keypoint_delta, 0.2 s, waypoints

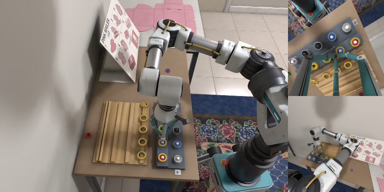R 89 843 462, -1 100 -1, -90 -1 -44, 12, tips 0 -13 198, 11 6 198, -10 6 198. Camera 907, 1 79 62, 100 -2 0

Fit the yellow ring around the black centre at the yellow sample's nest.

R543501564492499496514500506t500513495i480489491m518489492
